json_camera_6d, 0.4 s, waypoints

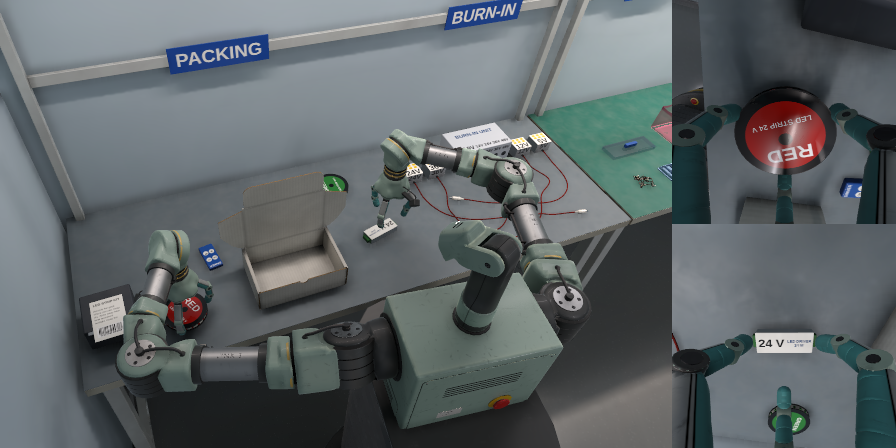R 145 -32 1541, -6 67 74, -99 4 -11, 77, tips 0 -47 147, 40 23 146, -40 23 146. L -375 212 1354, -6 67 74, -90 -36 26, 104, tips 0 62 147, 51 -28 147, -52 -29 147. Base. Camera 2006, 5 -67 -74
{"right": {"position": [0.145, -0.032, 1.541], "rotation": [0.104, 0.739, -0.666, -0.993, 0.039, -0.111], "gripper": 0.077, "thumb": [0.000, -0.047, 0.147], "index": [0.040, 0.023, 0.146], "middle": [-0.040, 0.023, 0.146]}, "left": {"position": [-0.375, 0.212, 1.354], "rotation": [-0.435, 0.649, -0.624, -0.899, -0.357, 0.256], "gripper": 0.104, "thumb": [0.000, 0.062, 0.147], "index": [0.051, -0.028, 0.147], "middle": [-0.052, -0.029, 0.147]}, "base": [0.000, 0.000, 0.000]}

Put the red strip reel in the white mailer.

{"right": {"position": [0.146, -0.032, 1.541], "rotation": [0.104, 0.739, -0.666, -0.993, 0.038, -0.112], "gripper": 0.077, "thumb": [0.000, -0.046, 0.147], "index": [0.041, 0.024, 0.146], "middle": [-0.041, 0.024, 0.146]}, "left": {"position": [-0.331, 0.143, 1.317], "rotation": [-0.435, 0.649, -0.624, -0.899, -0.356, 0.256], "gripper": 0.089, "thumb": [0.000, 0.051, 0.147], "index": [0.034, -0.020, 0.146], "middle": [-0.034, -0.021, 0.146]}, "base": [0.000, 0.000, 0.000]}
